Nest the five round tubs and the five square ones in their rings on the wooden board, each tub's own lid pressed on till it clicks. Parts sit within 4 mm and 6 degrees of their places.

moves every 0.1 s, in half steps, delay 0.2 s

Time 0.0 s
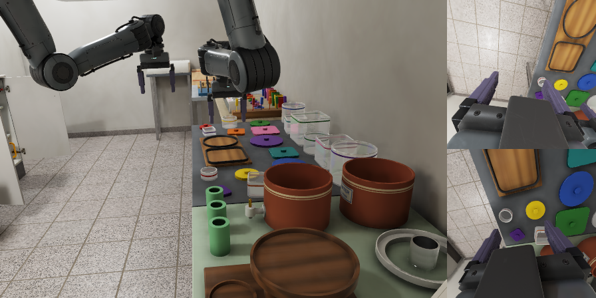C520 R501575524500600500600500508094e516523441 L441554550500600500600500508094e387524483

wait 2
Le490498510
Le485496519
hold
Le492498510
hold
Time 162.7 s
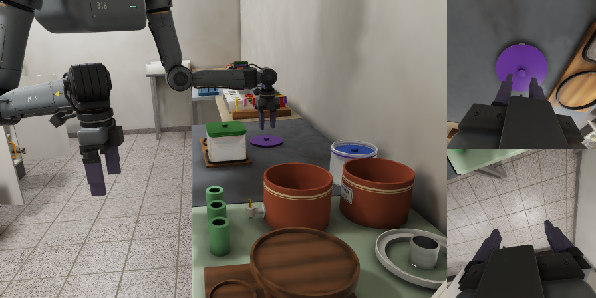C520 R434579419500600500500500400094e359541458 L543608605500600500403500477038e455546584

hold
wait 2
L500500500
L500506500
L498516499
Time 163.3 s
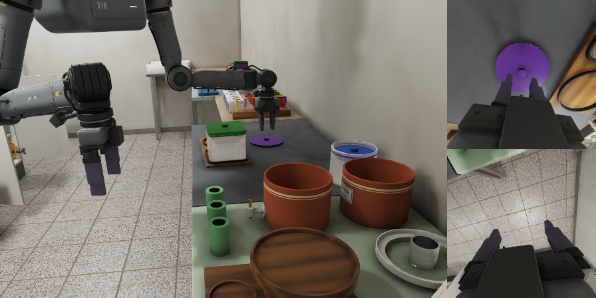C520 R434579419500600500500500400094e359541458 L543608605500600500403500477038e455546585

L498530499
L500544500
L500544500
L500532500
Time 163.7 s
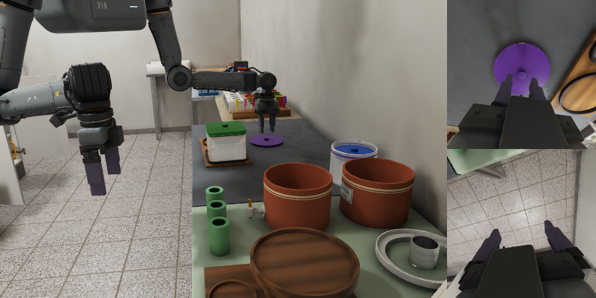C520 R434579419500600500500500400094e359541458 L543613605500600500403500477038e456546586

L500518500
hold
hold
L500500500500498500478
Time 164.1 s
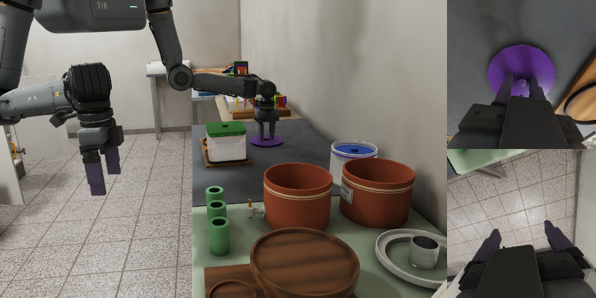C520 R434579419500600500500500400094e359541458 L543619605500600500403500478038e456546587

hold
hold
hold
hold
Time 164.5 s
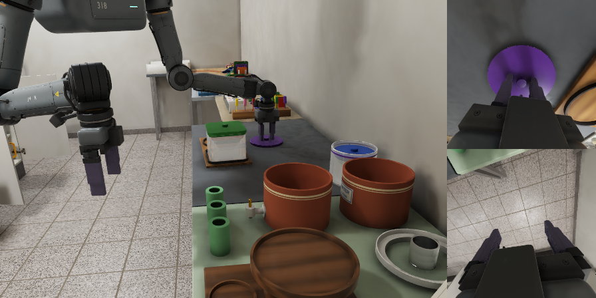C520 R434579419500600500500500400094e359541458 L543619605500600500403500477038e456546587

hold
hold
L500500500500500500494
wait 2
L500490500
L500480500
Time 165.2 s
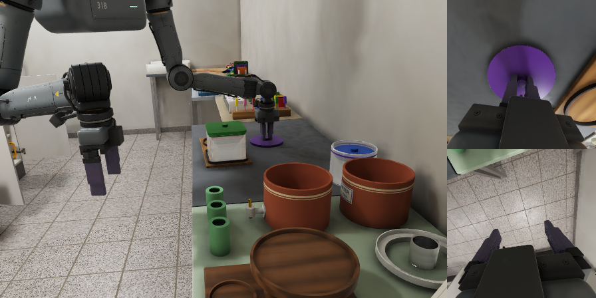C520 R434579419500600500500500400094e359541458 L543619605500600500403500477020e456546587

L500478500
L500480500
L500486500
hold
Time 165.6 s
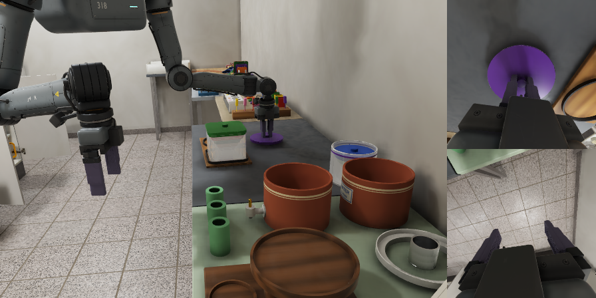C520 R434579419500600500500500400094e359541458 L543614605500600500403500477020e456546586

hold
hold
B502498500
B509490500
B518479500
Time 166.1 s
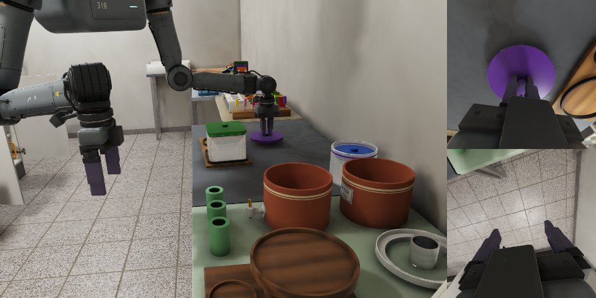C520 R434579419500600501500501400094e359541457 L543614605500600500403500477020e456546585

B526468500
B531460500
B535456500
B537454500
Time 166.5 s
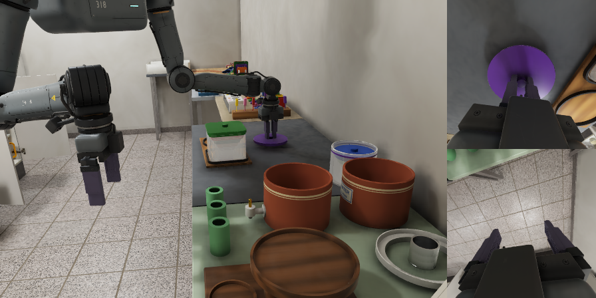C520 R438579403500600500500500400094e363541441 L547614588500600500403500477020e460546569

B535456500
B531461500
B526468500
B518477500
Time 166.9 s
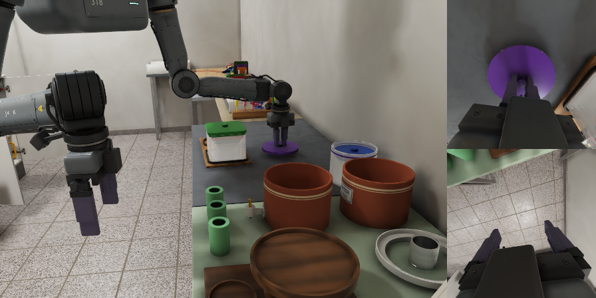C520 R444578376500600500500500400094e369541417 L554614561500600500403500477020e466546545

B510488500
hold
hold
hold
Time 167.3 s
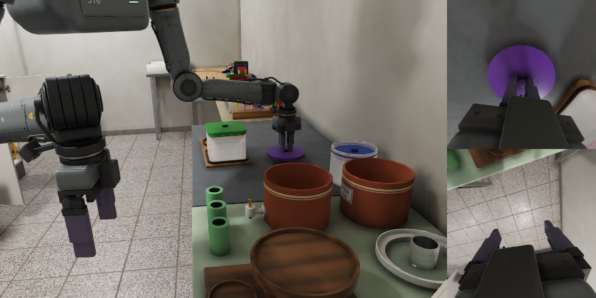C520 R446579370500600501500501400094e371541409 L555614556500600500403500477020e468546537

hold
hold
hold
hold
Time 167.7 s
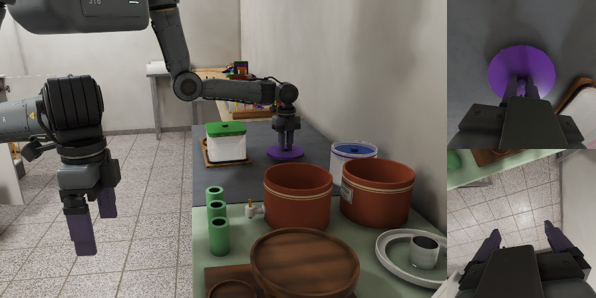C520 R446579370500600500500500400094e371541409 L555614556500600500403500477020e468546537

hold
hold
L501488498
L501472496
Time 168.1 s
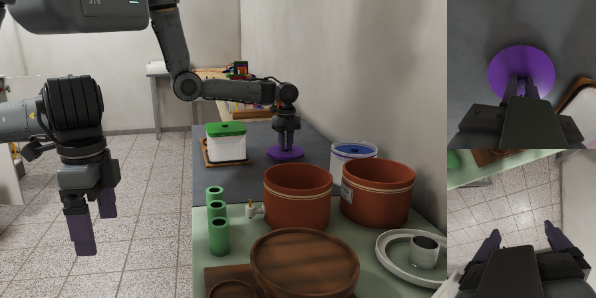C520 R446579370500600500500500400094e371541409 L555614556500600500403500477020e468546537

L502448490
L502432484
L506438474500502500500
L508454462500504500500
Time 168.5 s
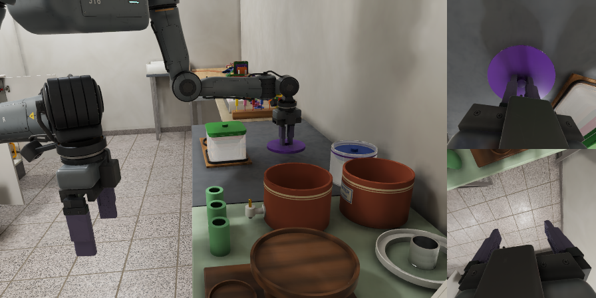C520 R446579370500600500500500400094e371541409 L555602553500600500403501477020e467546535

L514462441499504502500
L523464423499504502500
L534462412500506500500
L541462409500508500500
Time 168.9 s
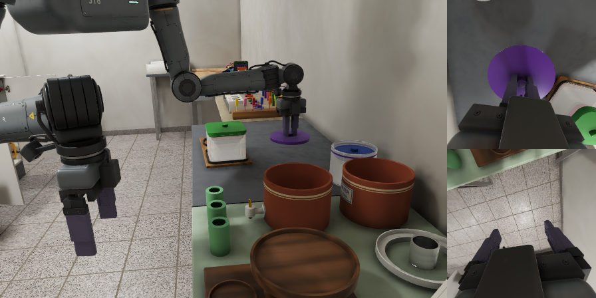C520 R446579370500600500500500400094e371541409 L559594541500600500402500480020e469546532

L550464410498508499500
L557466413498506499500
L562472417500506500500
L569478420500506500500
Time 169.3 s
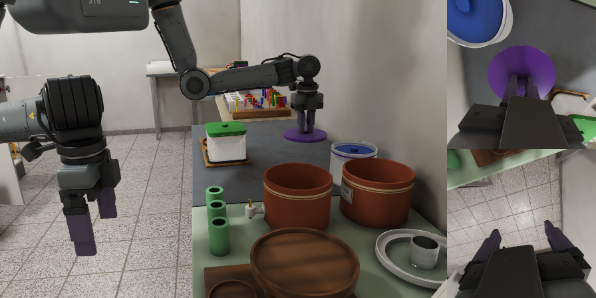C520 R446579370500600500500500400094e371541409 L571585519500600500401500486020e480543528

L574480425498506499500
L574484434498508499500
L572498446500506500500
L567510455501504498500
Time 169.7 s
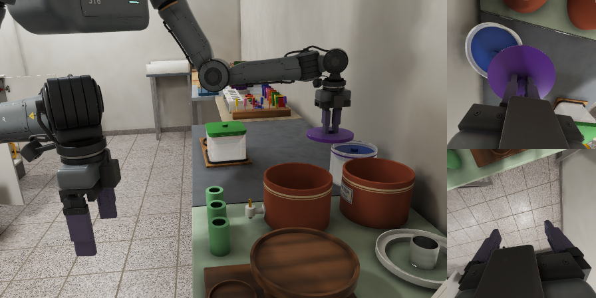C520 R446579370500600500500500400094e371541409 L585582505500600500400500490020e497534522

L548514469499504497500
L528512483
L512508492500502500500
hold
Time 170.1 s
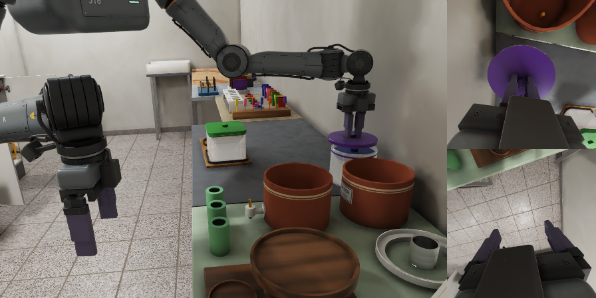C520 R446579370500600500500500400094e371541409 L596585497500600500400500493020e509525519

hold
L499500502
hold
hold
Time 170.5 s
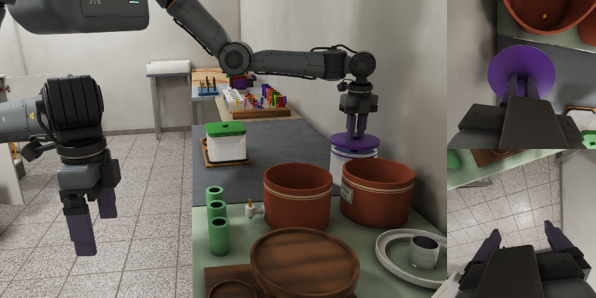C520 R446579370500600500500500400094e371541409 L597585497500600500400500494020e509524519

hold
L498500499
hold
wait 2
L505504508
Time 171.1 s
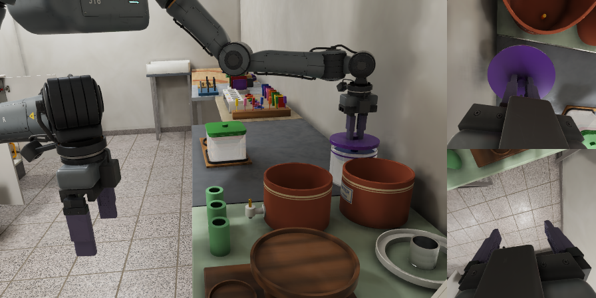C520 R446579370500600500500500400094e371541409 L596585497500600500400500493020e509525519

L508508518
L512512526
L513516527
L508520518
L503522508
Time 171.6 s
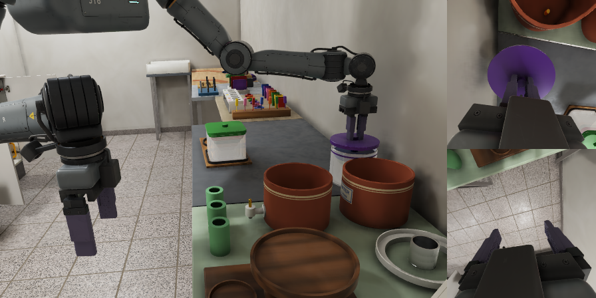C520 R446579370500600500500500400094e371541409 L598587501500600500400500494020e511523521

L500522500
L500522500
L496526500
L490530503
